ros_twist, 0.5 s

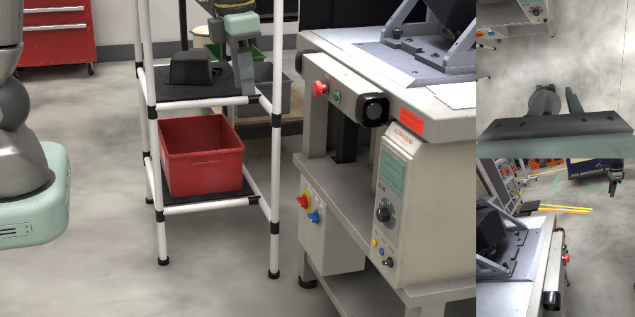R 459 -180 985, 11 -1 -99, 0 -100 1, 39. Camera 235 -1084 1267, 21 89 -41, 97 -23 -1

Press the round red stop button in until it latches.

twist: {linear: {x: 0.077, y: 0.177, z: -0.074}, angular: {x: -0.02, y: -0.70, z: -0.02}}
gripper: {position: 0.000}
